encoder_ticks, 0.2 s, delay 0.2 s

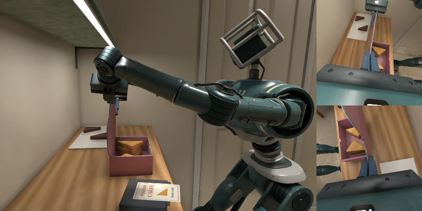R joints 96 25 -78 42 -64 92 -69, 623 -157 1034, -1 57 -82, 100 1 0, 2. L joints 97 24 -69 47 -55 83 -65, 620 87 1128, 6 -80 -59, -99 0 -10, 2. Torso joints 330. Base. Camera 551 817 1224, -13 -98 -16, -99 13 2
3135,2328,1164,2521,1315,3096,1258,2,3149,2323,1258,2581,1421,2996,1313,2,330,0,0,2048

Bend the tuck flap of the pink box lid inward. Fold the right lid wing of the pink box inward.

3135,2328,1165,2521,1316,3097,1257,0,3105,2442,1271,2834,1347,2819,1287,0,330,0,0,2048
